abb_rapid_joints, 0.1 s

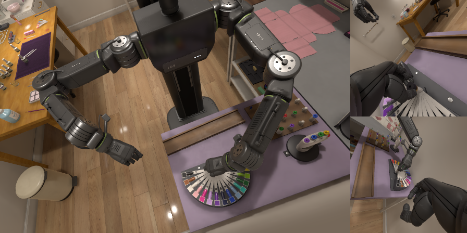R joints 87 90 -84 121 104 -57 -22, 419 -311 211, 0 0 -100, 65 76 0, 6, tips 15 26 91, 15 53 92, 5 37 62, -8 34 56, -18 33 50. L joints 81 12 -99 64 121 -57 -67, 530 -49 71, 0 1 -100, 27 96 1, 14, tips 13 -26 104, 20 -53 105, 4 -54 105, -9 -35 47, -18 -35 43. Torso joints 693. Base. Camera 684 -107 809, -51 -2 -86, 30 93 -20
T_ROB_R: MoveAbsJ [87.1,90.2,-84.1,121.2,104.4,-57.5,-21.9], vmax, fine, tool0;
T_ROB_R: g_MoveTo 5.8;
T_ROB_R: Set_thumb [14.7,26.3,90.9];
T_ROB_R: Set_index [14.9,52.7,91.9];
T_ROB_R: Set_middle [5.1,36.8,62.4];
T_ROB_R: Set_ring [-8.3,34.0,55.6];
T_ROB_R: Set_little [-17.7,33.2,49.6];
T_ROB_L: MoveAbsJ [81.2,12.2,-99.5,63.9,121.4,-57.5,-66.9], vmax, fine, tool0;
T_ROB_L: g_MoveTo 14.4;
T_ROB_L: Set_thumb [13.0,-26.2,104.2];
T_ROB_L: Set_index [20.2,-52.8,105.1];
T_ROB_L: Set_middle [4.5,-53.7,105.0];
T_ROB_L: Set_ring [-8.7,-35.3,47.2];
T_ROB_L: Set_little [-18.1,-34.8,42.7];
Set_torso [693.4];
Set_base [0.0,0.0,0.0];

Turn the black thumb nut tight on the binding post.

T_ROB_R: MoveAbsJ [87.1,90.2,-84.1,121.3,104.3,-57.4,-21.7], vmax, fine, tool0;
T_ROB_R: Set_thumb [14.7,26.4,90.9];
T_ROB_R: Set_index [14.9,52.5,91.8];
T_ROB_R: Set_middle [5.0,36.9,61.9];
T_ROB_R: Set_ring [-8.3,34.0,55.1];
T_ROB_R: Set_little [-17.9,33.3,49.3];
T_ROB_L: MoveAbsJ [80.1,6.5,-97.7,52.7,125.6,-70.3,-85.7], vmax, fine, tool0;
T_ROB_L: g_MoveTo 0.0;
T_ROB_L: Set_thumb [13.5,-40.0,100.2];
T_ROB_L: Set_index [18.8,-45.4,102.9];
T_ROB_L: Set_middle [4.6,-47.2,102.7];
T_ROB_L: Set_ring [-8.9,-35.5,47.1];
T_ROB_L: Set_little [-17.7,-34.9,42.5];
